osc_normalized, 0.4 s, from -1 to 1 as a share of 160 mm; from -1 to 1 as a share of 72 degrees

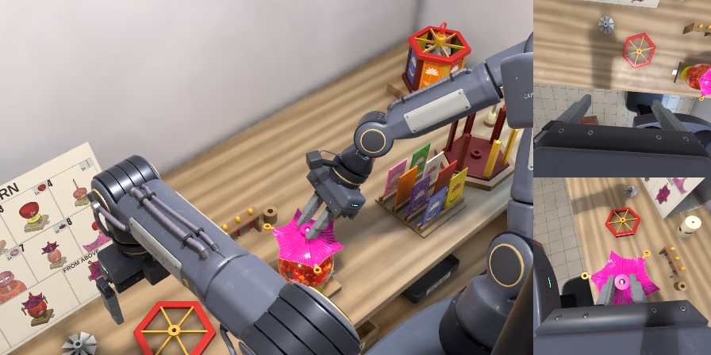R 402 -23 199, 13 54 -83, 97 -24 0, 25. L 377 321 341, 0 0 -100, 0 -100 0, 110. Base. Camera -161 541 1160, 53 -44 -72, -64 -77 -1

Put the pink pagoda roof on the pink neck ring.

[0.002, -0.002, -0.051, 0.000, 0.000, 0.000, 0.73, 0.000, 0.000, 0.000, 0.000, 0.000, 0.000, -1.00, 0.000, 0.000, 0.000]
